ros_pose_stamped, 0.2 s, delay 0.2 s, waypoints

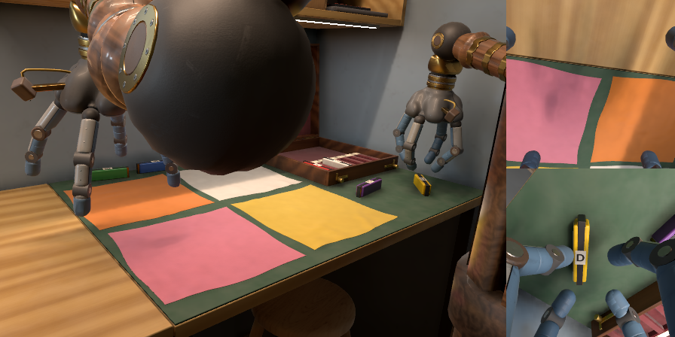R 434 -354 77, 12 -1 -99, 97 21 12, 58, tips 0 -39 179, 39 0 179, 0 39 179, -39 0 178. L 438 385 128, 14 2 -99, 40 91 8, 195, tips 0 110 179, 110 0 179, 0 -110 179, -110 0 179. Base. Camera -223 471 324, 85 -46 -28, -47 -88 3
right_pose: {position: {x: 0.4344, y: -0.3543, z: 0.0765}, orientation: {x: 0.627, y: 0.777, z: 0.033, w: 0.052}}
right_gripper: {position: 0.0582}
right_thumb: {thumb_x: 0.0000, thumb_y: -0.0387, thumb_z: 0.1787}
right_index: {index_x: 0.0388, index_y: -0.0001, index_z: 0.1790}
right_middle: {middle_x: -0.0001, middle_y: 0.0391, middle_z: 0.1786}
right_ring: {ring_x: -0.0389, ring_y: -0.0003, ring_z: 0.1784}
left_pose: {position: {x: 0.4378, y: 0.3854, z: 0.1282}, orientation: {x: 0.207, y: 0.976, z: 0.025, w: 0.065}}
left_gripper: {position: 0.1954}
left_thumb: {thumb_x: 0.0000, thumb_y: 0.1097, thumb_z: 0.1788}
left_index: {index_x: 0.1098, index_y: 0.0000, index_z: 0.1788}
left_middle: {middle_x: 0.0000, middle_y: -0.1098, middle_z: 0.1788}
left_ring: {ring_x: -0.1098, ring_y: 0.0000, ring_z: 0.1788}
base: {forward: 0.0000, left: 0.0000, turn_left: 0.000}

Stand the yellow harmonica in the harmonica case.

right_pose: {position: {x: 0.4253, y: -0.3625, z: 0.0755}, orientation: {x: 0.654, y: 0.754, z: 0.030, w: 0.051}}
right_gripper: {position: 0.0584}
right_thumb: {thumb_x: 0.0000, thumb_y: -0.0386, thumb_z: 0.1787}
right_index: {index_x: 0.0392, index_y: -0.0002, index_z: 0.1790}
right_middle: {middle_x: 0.0000, middle_y: 0.0392, middle_z: 0.1785}
right_ring: {ring_x: -0.0390, ring_y: -0.0003, ring_z: 0.1784}
left_pose: {position: {x: 0.4379, y: 0.3859, z: 0.1280}, orientation: {x: 0.200, y: 0.977, z: 0.027, w: 0.064}}
base: {forward: -0.0008, left: 0.0006, turn_left: 0.000}
